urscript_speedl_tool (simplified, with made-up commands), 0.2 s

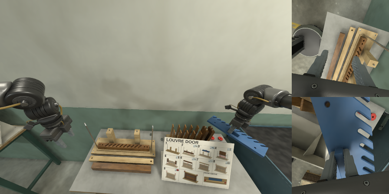R 553 536 399, 0 100 1, 84 0 55, 16. L -392 451 282, 0 100 0, -2 0 100, 52. Base. Camera 835, 0 56 83, 100 0 0

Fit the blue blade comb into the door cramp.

right: speedl(in_tool([0.113, -0.226, -0.095, -0.03, 0.02, -1.49]), a=5)
right: rq_move(255)
left: speedl(in_tool([0.000, 0.000, 0.000, 0.00, 0.00, 0.00]), a=5)
left: rq_move(135)
set_base([0.000, 0.000, 0.00])
